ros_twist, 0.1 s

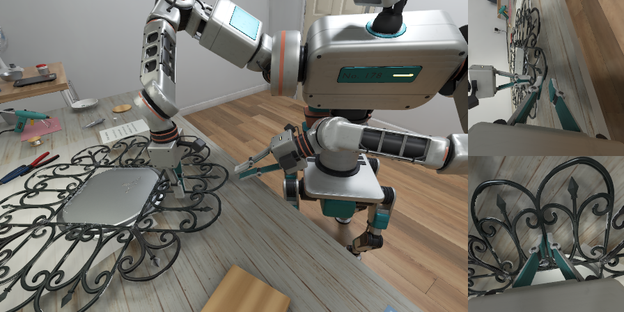R 523 -542 30, 0 0 -100, 99 10 0, 6. L 443 -373 50, 5 -86 -50, -2 50 -86, 16. Camera 962 -273 479, -80 -19 -57, -19 98 -6

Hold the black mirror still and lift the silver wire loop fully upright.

right_twist: {linear: {x: 0.000, y: 0.000, z: 0.000}, angular: {x: 0.00, y: 0.00, z: 0.00}}
right_gripper: {position: 0.000}
left_twist: {linear: {x: 0.000, y: 0.000, z: 0.000}, angular: {x: 0.00, y: 0.00, z: 0.00}}
left_gripper: {position: 0.016}
